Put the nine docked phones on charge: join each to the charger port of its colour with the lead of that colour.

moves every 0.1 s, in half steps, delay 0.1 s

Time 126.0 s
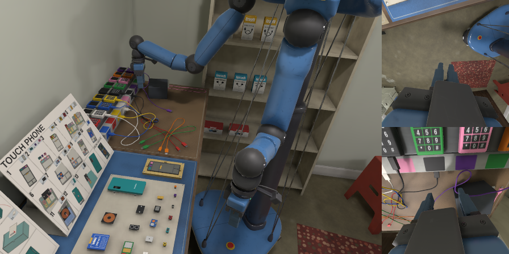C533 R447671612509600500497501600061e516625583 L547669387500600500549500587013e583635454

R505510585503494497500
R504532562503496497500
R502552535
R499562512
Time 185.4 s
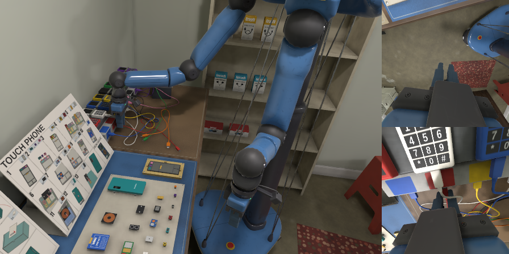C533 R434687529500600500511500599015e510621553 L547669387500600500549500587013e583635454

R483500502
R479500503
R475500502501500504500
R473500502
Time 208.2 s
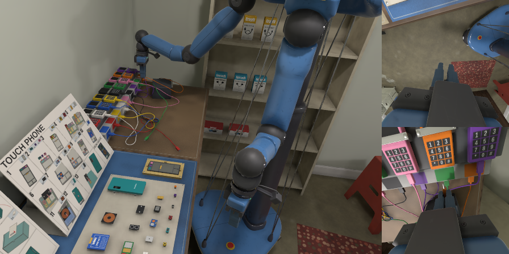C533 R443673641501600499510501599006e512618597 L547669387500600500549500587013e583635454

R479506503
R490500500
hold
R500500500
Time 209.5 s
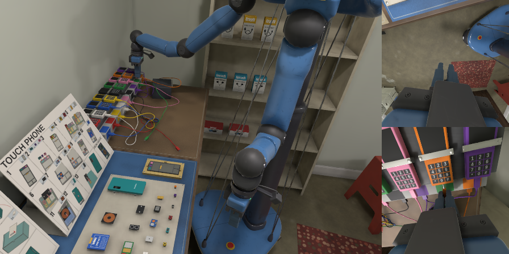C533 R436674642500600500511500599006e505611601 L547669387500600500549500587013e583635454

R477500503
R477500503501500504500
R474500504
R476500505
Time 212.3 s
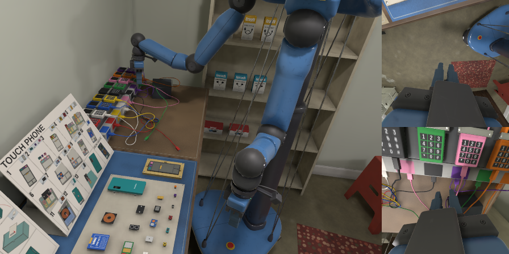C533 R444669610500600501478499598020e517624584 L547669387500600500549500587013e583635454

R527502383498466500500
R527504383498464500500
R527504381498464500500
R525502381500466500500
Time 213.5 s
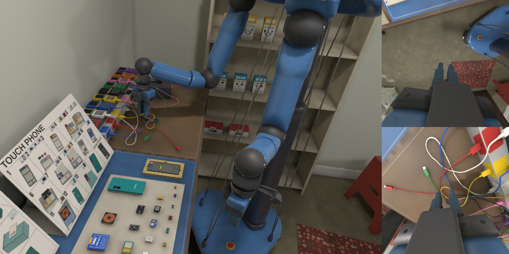C533 R461672531500600500414499552020e534632560 L547669387500600500549500587013e583635454

R516544422498476500500
R510540449498486500500
R504526472498492500500
R501514488
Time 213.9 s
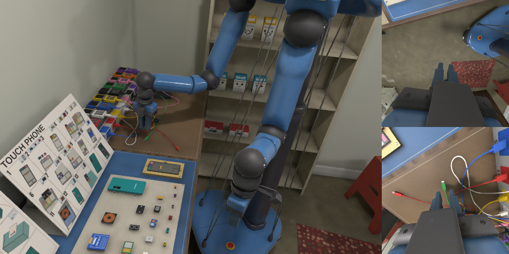C533 R464680516500600501407500538020e534632555 L547670387500600500549500587013e583635454

R501506494
R500502498
hold
hold
R505518507
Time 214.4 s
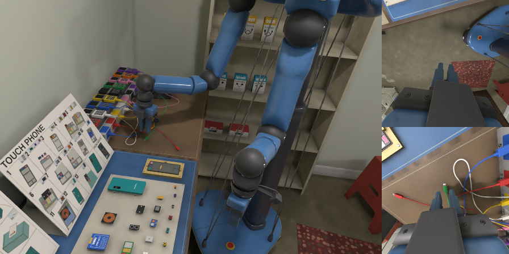C533 R464682515500600500407500537020e534631554 L547669387500600500549500587013e583635454

R507536514
R509548516
R509550514
R506538508
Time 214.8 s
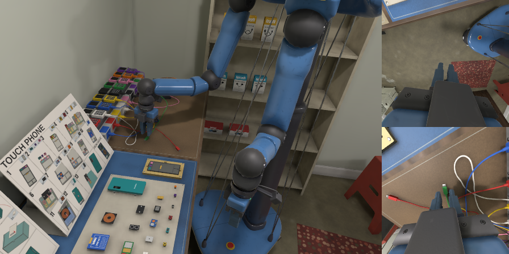C533 R466689517500600500407500537020e536632556 L547669387500600500549500587013e583635454

R502522502500500500479
hold
hold
hold
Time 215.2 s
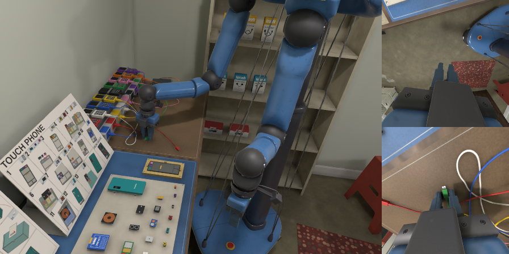C533 R466694518500600500407500537020e537633557 L547669387500600500549500587013e583635454

R500500500
hold
R500496500
R502480500
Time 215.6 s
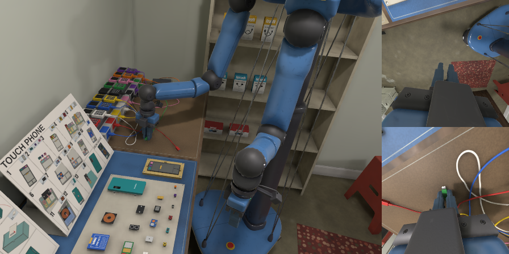C533 R466694518500600500407500537010e536633557 L547669387500600500549500587013e583635454

R509464504500502500500
R531456515500506500500
R553456526500510500500
R552470526500510500500
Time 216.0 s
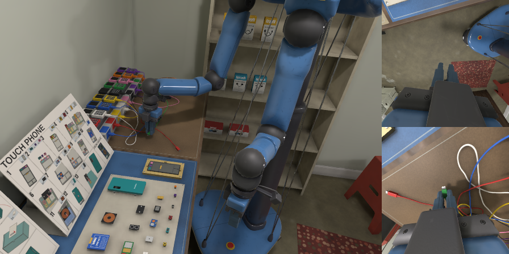C533 R471686521500600500408500540010e540633558 L547670387500600500549500587013e583635454

R538488521500508500500
R527498518500508498500
R519498523500510498500
R515492544500518500500
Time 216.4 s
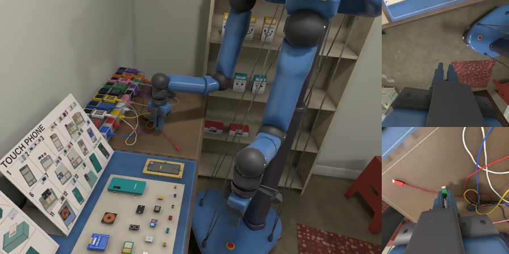C533 R479683526500600500411500546010e548635563 L547669387500600500549500587013e583635454

R511484568500528500500
R507478586500536500500
R501474597502540500500
R496472600502542500500
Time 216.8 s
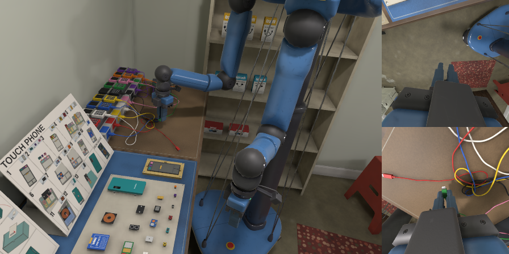C533 R481680541500600499424500565010e555636567 L547669387500600500549500587013e583635454

R494472599502542498500
R490474598502542498500
R480478598502542500500
R463484592502540500500
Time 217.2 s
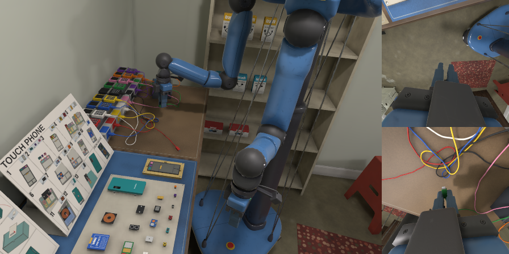C533 R479674563500600499449500586010e557636568 L547669387500600500549500587013e583635454

R444490584502536500500
R429496576500534500500
R421498568500532500500
R419500566502532500500
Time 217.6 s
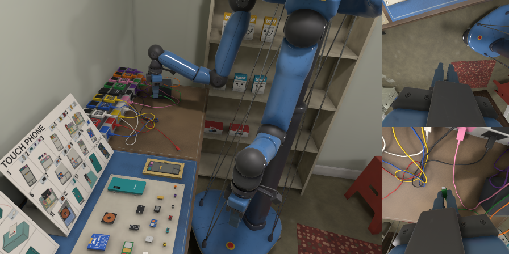C533 R466672582500600499475501597010e545635570 L547669387500600500549500587013e583635454

R419500566502530500500
R419500566502530500500
R420500564502530500500
R422504556500526502500
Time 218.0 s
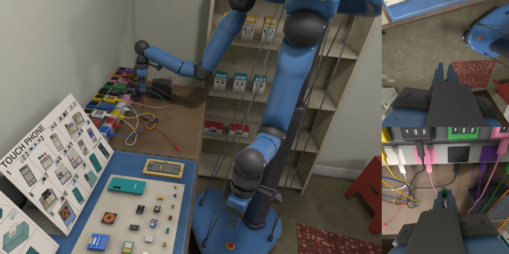C533 R449672596501600500499500600010e527630576 L547669387500600500549500587013e583635454

R429508543500520502500
R445508526
R463508510502504500500
R482506500
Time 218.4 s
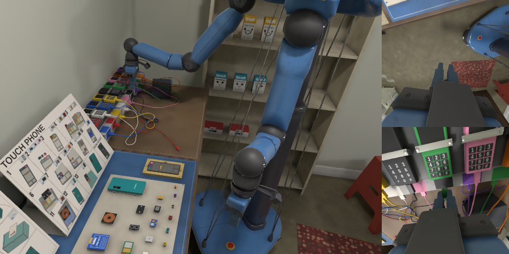C533 R435674605501600500511500599010e512622582 L547669387500600500549500587013e583635454

R492502498
hold
hold
hold
R494500501
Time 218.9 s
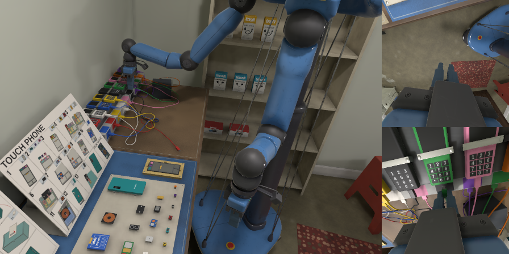C533 R433675605500600500512500599010e509621582 L547669387500600500549500587013e583635454

R487498501
R487498501500500502500
R490500500
R489500502
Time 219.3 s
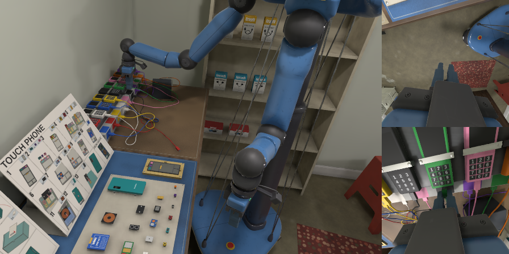C533 R431675605500600500512500599010e508620583 L547669387500600500549500587013e583635454

R485500501
R479500503
R470500504501498506500
R466500505
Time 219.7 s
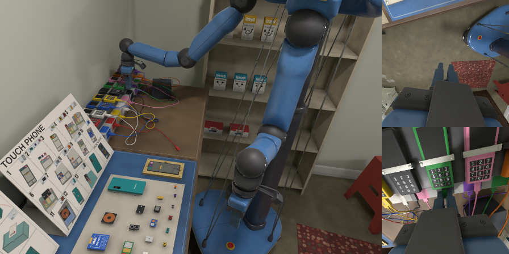C533 R430675605501600500512500599010e506618583 L548669387500600500549500587013e583635454

R466500505500500508500
hold
hold
R483500504501500504500
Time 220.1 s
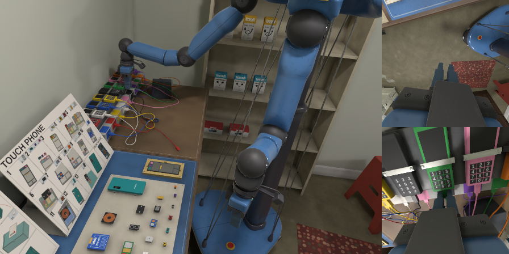C533 R429675605500600499511501599010e504617584 L548669387500600500549500587013e583635454

R493500503502500502500
R500500500
R502500500
hold
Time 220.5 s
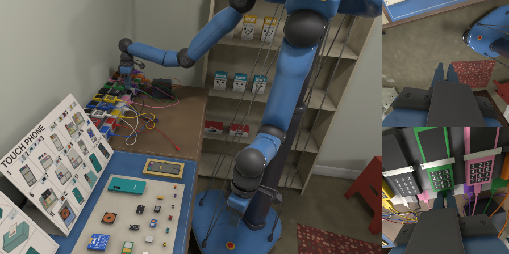C533 R429675605500600500511500599010e506618583 L547669387500600500549500587013e583635454

hold
hold
hold
hold
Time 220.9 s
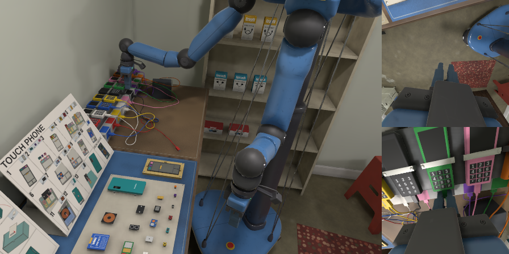C533 R429675605499600500511500599010e506619583 L547669387500600500549500587013e583635454

hold
hold
R504498499
hold
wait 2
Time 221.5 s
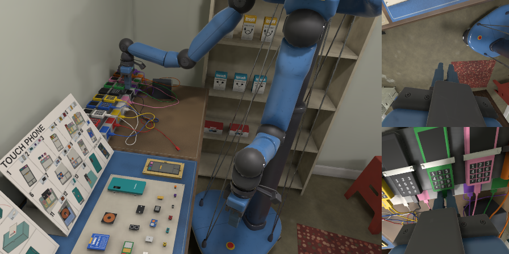C533 R429675605499600500511500599010e507619583 L547669387500600500549500587013e583635454

R504498501500500498510
hold
hold
hold
R504496499
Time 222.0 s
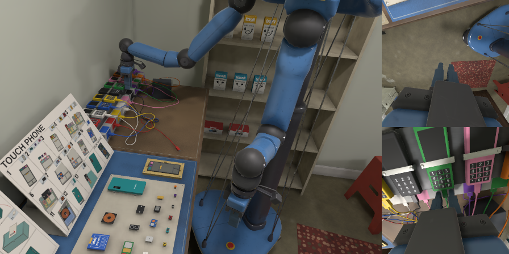C533 R430675605500600500511500599020e507619583 L547669387500600500549500587013e583635454

R511484496500498500500
R521472488500494500500
R537476465500480500500
R551488438500464500500
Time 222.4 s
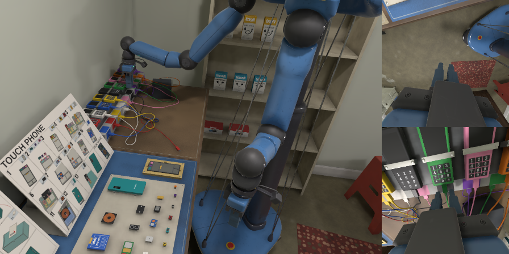C533 R432671604500600500509500600020e509620582 L547669387500600500549500587013e583635454

R560496417500450500500
R565500404500442500500
R568502401500438500500
R568504401498438498500
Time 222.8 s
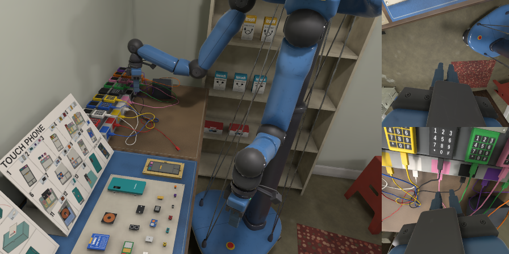C533 R445670587499600500474499597020e522628574 L547669387500600500549500587013e583635454

R566504400498440498500
R566502400500440500500
R568502401500438500500
R568502401498438498500
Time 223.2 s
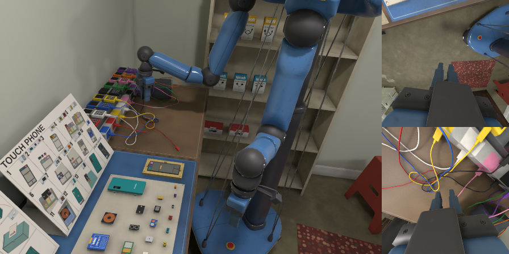C533 R460670564499600500433499574020e537633567 L547669387500600500549500587013e583635454

R568502401498438498500
R566502400498440500500
R566502398498440500500
R566502398500438500500
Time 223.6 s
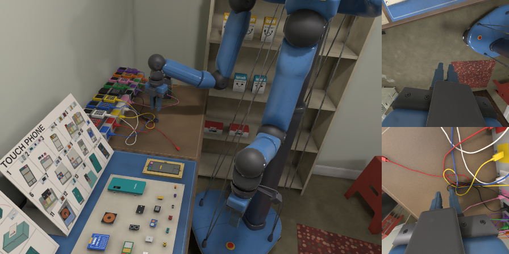C533 R475670542500600500406499535020e548635565 L547669387500600500549500587013e583635454

R566502400500438500500
R566504400498440500500
R566510400498440498500
R563518404498442498500
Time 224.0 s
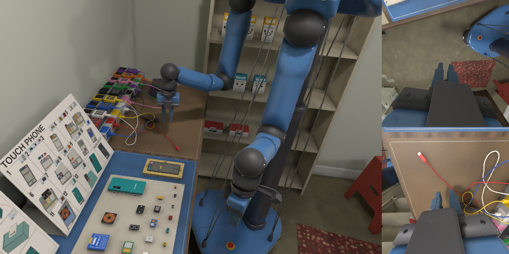C533 R490671520499600500401499488020e552636564 L547669387500600500549500587013e583635454

R551532419498452500500
R538544439498464500500
R523540460498476500500
R514526476498486500500
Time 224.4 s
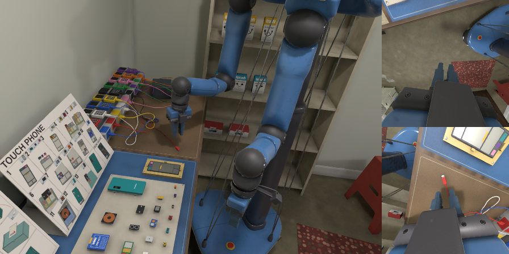C533 R502678503499600500412500453020e553636562 L547669387500600500549500587013e583635454

R507514489
R501506494
R500502498
hold
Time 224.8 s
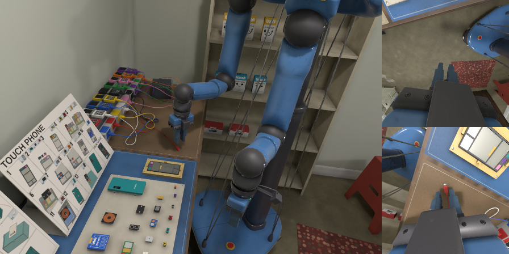C533 R503682499500600500415500448020e552635562 L547669387500600500549500587013e583635454

hold
R500500500
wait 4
R498500498
hold
hold
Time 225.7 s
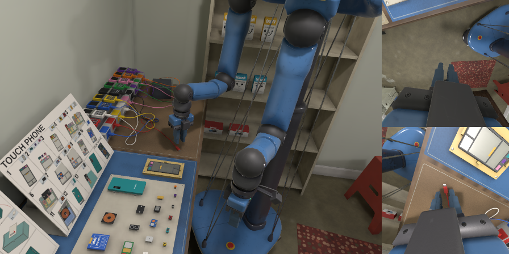C533 R503682499500600500415499448020e552635561 L547669387500600500549500587013e583635454

hold
R496516509
R492536517
R490546518
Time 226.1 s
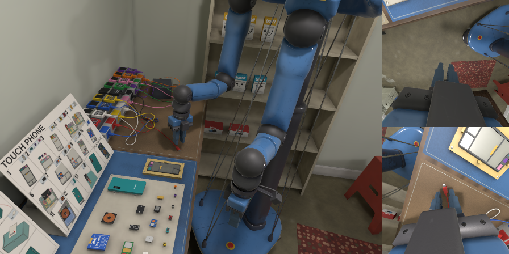C533 R503684500500600500415500448020e553635562 L547669387500600500549500587013e583635454

R491548514500500500500
R494538507
R500522502500500500479
R500510500
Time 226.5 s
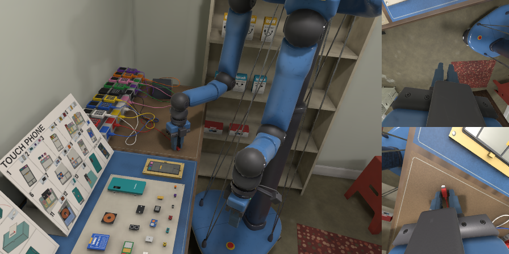C533 R501694503500600500415500448020e553636563 L547669387500600500549500587013e583635454

hold
hold
hold
hold
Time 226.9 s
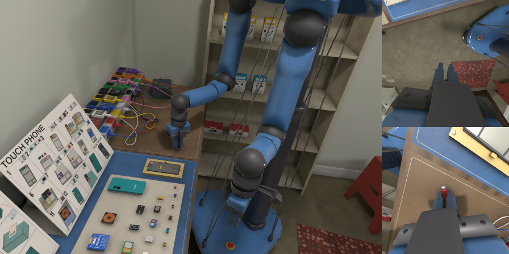C533 R501694503500600500415500448010e553636563 L547669387500600500549500587013e583635454

R500496500
R498478502500502500500
R494458501500508500500
R473440502500526500500
R448430505500546500500
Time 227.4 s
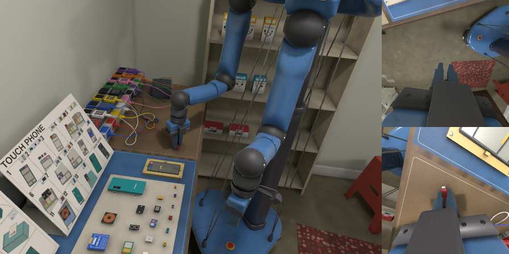C533 R500690503500600500413500450010e553636563 L547669387500600500549500587013e583635454

R426426508500564500500
R412430509502576500500
R399452510502586500500
R393480513500594500500
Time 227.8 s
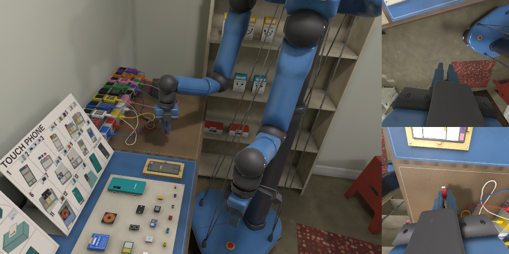C533 R485674504500600500400500494010e544634556 L547669387500600500549500587013e583635454

R393496513500596500500
R393500511500596500500
R393502511500596502500
R393502511500596502500
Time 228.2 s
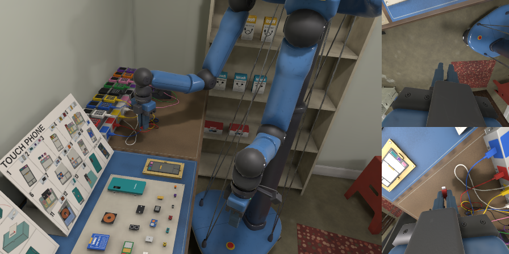C533 R461671507501600500422501563010e527628549 L547669387500600500549500587013e583635454

R395502511500594502500
R397502511500590502500
R408504510500576502500
R423506507500556502500
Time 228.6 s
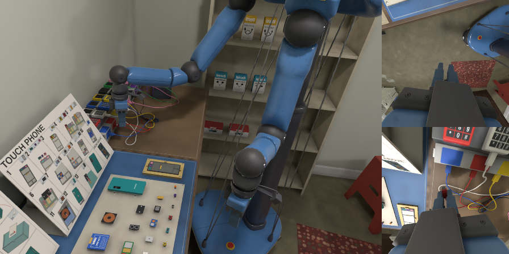C533 R437672510500600500483500599010e509618545 L547669387500600500549500587013e583635454

R441510505500530502500
R460512503500512500500
R479508501
R492502500
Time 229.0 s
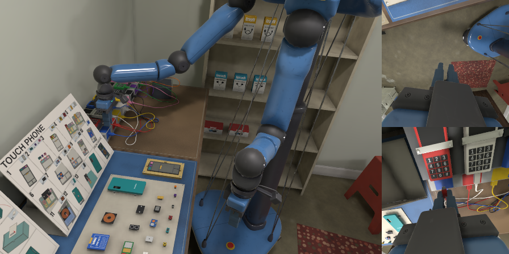C533 R424674511501600500511500599010e497607542 L547669387500600500549500587013e583635454

R498500500
hold
R500500500
hold
hold
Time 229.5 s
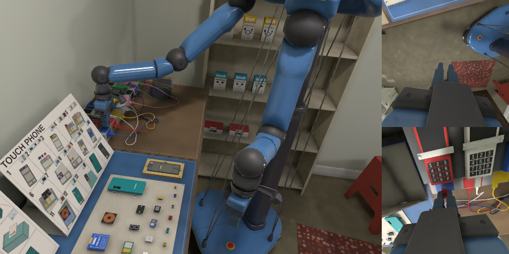C533 R422675511500600500511500599010e495606542 L547669387500600500549500587013e583635454

R494498501
R489498502
R487500501
R489502502500500502500
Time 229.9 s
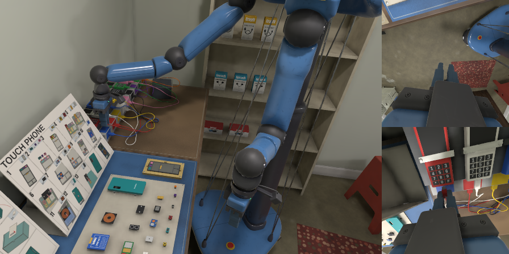C533 R421675511500600500511500599010e494604542 L547669387500600500549500587013e583635454

R489498502
R489498502
R481498502502500502500
R475498502501500504500
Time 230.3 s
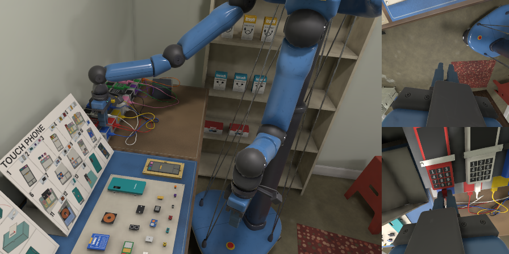C533 R419675512501600500511500599010e492602541 L548669387500600500549500587013e583635454

R472498504501500506500
R470498504
hold
R473498502
